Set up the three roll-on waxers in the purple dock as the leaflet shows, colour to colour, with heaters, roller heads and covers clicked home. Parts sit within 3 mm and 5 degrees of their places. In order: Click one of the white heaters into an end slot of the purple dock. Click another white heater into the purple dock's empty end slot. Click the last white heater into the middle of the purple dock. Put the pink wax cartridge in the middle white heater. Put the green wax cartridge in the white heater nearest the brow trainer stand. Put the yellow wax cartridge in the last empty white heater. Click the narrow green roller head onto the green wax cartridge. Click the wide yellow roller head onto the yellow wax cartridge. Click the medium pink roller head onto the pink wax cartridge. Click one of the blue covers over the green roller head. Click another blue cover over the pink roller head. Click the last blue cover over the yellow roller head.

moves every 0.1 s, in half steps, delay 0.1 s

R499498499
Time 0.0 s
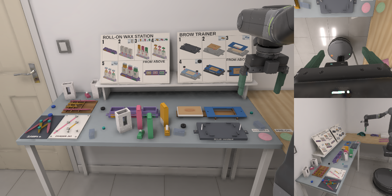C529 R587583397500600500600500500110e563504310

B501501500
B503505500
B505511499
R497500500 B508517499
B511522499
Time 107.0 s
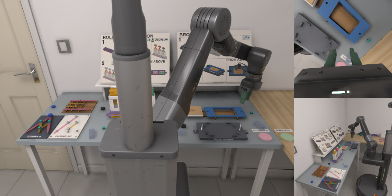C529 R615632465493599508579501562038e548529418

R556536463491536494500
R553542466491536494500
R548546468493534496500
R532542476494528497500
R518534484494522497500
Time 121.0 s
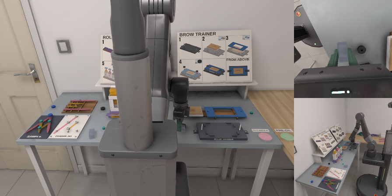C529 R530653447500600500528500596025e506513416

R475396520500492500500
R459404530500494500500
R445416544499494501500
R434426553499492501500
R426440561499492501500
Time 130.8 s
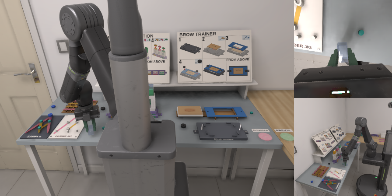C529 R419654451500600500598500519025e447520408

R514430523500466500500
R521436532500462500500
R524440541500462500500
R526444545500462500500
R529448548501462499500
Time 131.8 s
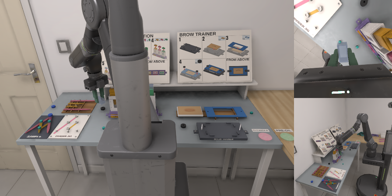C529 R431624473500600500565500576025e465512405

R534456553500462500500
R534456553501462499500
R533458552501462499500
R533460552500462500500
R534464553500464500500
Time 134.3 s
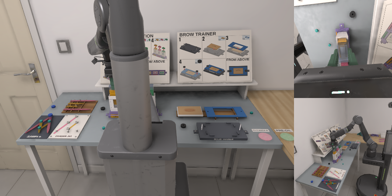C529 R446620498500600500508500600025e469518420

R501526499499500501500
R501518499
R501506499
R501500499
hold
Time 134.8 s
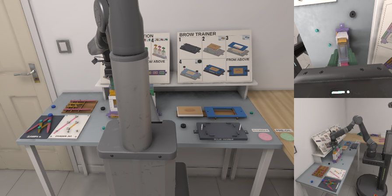C529 R446620498500600500508500600025e469518420

hold
R501500499500500500540
R501500499500500500540
R501500499501500501540
R501500499501500501540
R501498499500500500519
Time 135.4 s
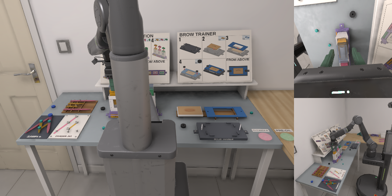C529 R446620498500600500508500600062e469518420

hold
hold
R501498496
R501494496
R501472496
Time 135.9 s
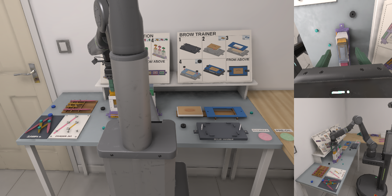C529 R446620498500600500508500600070e469518420

R501448493
R500436472
R498440445
R495450417
R495460402
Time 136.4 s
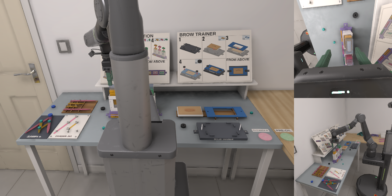C529 R445607490500600500508500600070e472513411

R495470411
R497478432
R498490462
hold
hold
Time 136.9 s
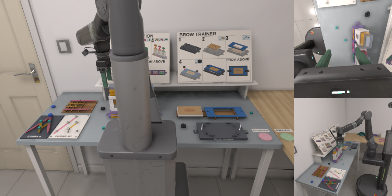C529 R444601473500600500508500600070e478506395

hold
hold
hold
R501498499
hold
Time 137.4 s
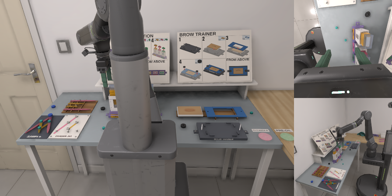C529 R444601473500600500508500600070e477506395

hold
hold
hold
hold
hold
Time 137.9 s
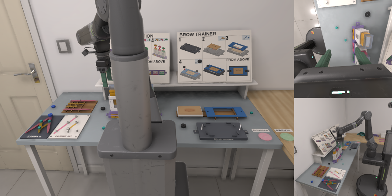C529 R444601473500600500508500600070e477506395

done
